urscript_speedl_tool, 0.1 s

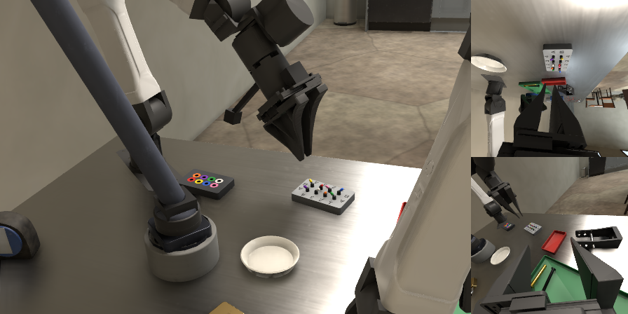R 257 324 472, -20 25 95, 98 9 19, 75. L 77 355 687, 48 76 -44, 75 -10 65, 14. Camera 442, -3 46 89, 100 8 0

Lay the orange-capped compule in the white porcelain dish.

speedl(in_tool([0.000, 0.000, 0.000, 0.00, 0.00, 0.00]), a=5) # right
rq_move(0) # right
speedl(in_tool([-0.005, 0.002, 0.085, 0.14, -0.13, -0.34]), a=5) # left
rq_move(207) # left
